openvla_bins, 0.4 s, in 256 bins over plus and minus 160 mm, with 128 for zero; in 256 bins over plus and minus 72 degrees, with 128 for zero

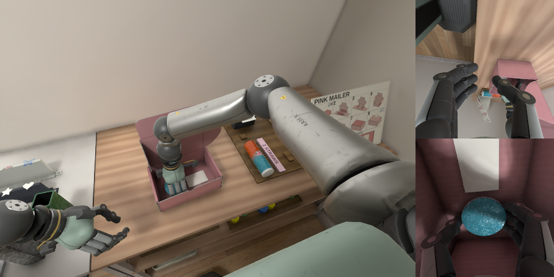R -131 189 756, -5 68 73, 41 68 -61, 78, tips 0 -50 145, 23 40 147, 0 46 147, -23 40 147. L -249 242 512, 45 41 79, -43 -67 60, 26, tips 0 23 145, 23 -21 147, 0 -21 146, -23 -21 147. Base. Head -20 48. Camera 1572, 0 -67 -75

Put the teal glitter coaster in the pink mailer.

128 128 128 128 128 128 166 128 124 128 128 132 128 128 131 128 128 131 128 128 128 128 128 128 128 52 128 128 128 128 128 128 128 128 128 128 128 128 128 128 128 128 128
